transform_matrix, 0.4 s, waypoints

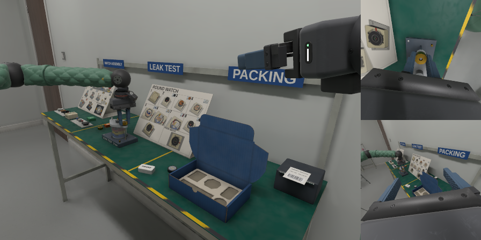R 581 -453 436, 58 81 -11, 81 -56 15, 110. L 760 287 115, 0 -1 -100, -99 15 0, 27. Base. Camera 255 -556 438, 69 65 -31, 68 -73 1
right matrix: -0.060 0.812 0.580 0.581 0.172 -0.564 0.808 -0.453 0.983 0.148 -0.105 0.436; gripper: 0.110
left matrix: -0.147 -0.989 -0.001 0.760 -0.989 0.147 -0.007 0.287 0.007 0.000 -1.000 0.115; gripper: 0.027
base: 0.000 0.000 0.000

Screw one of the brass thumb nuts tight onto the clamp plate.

right matrix: -0.062 0.812 0.580 0.581 0.172 -0.564 0.808 -0.453 0.983 0.150 -0.105 0.436
left matrix: -0.878 -0.479 -0.009 0.760 -0.479 0.878 -0.003 0.288 0.009 0.002 -1.000 0.115; gripper: 0.017
base: 0.000 -0.001 0.000
